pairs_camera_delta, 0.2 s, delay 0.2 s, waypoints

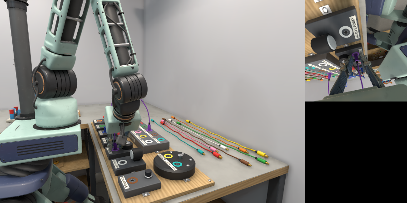R -130 150 640, -27 65 71, -91 6 -40, 26. Base. Camera 309, 1 -99 -17

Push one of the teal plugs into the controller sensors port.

position x=+21 y=-34 z=-33 rotation rx=-0.1 ry=+0.0 rz=+0.0 | base forward=+0 left=+0 turn_left=+0.0
